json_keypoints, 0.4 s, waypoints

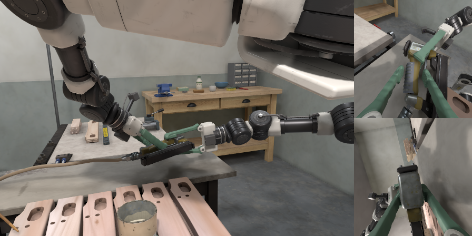R 661 240 78, 29 95 -11, -7 -10 -99, 40. L 659 294 83, 20 -73 -65, -95 -31 5, 51. Camera -81 570 350, 88 -42 -22, -44 -90 -3
{"right": {"points": [626.6, 126.1, 90.9, 663.1, 243.1, 107.6, 659.1, 237.4, 47.7]}, "left": {"points": [635.2, 381.4, 161.1, 625.5, 282.9, 84.6, 693.2, 304.7, 81.0]}}

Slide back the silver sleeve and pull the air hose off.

{"right": {"points": [626.0, 125.1, 93.3, 662.1, 241.5, 107.6, 658.6, 237.6, 56.8]}, "left": {"points": [643.2, 379.7, 215.2, 631.0, 294.9, 126.0, 689.6, 308.9, 124.9]}}
